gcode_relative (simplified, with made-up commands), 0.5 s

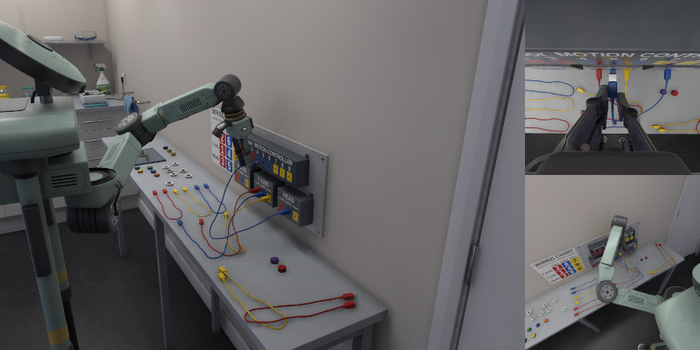R 705 94 256, 25 2 -97, 9 -100 0, 14. Base. Camera 212 -1123 678, 39 86 -34, 91 -41 1

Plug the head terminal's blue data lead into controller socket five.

G91 G1 X10.1 Y-0.8 Z0.6 A0.0 B0.0 C0.0 S0.0
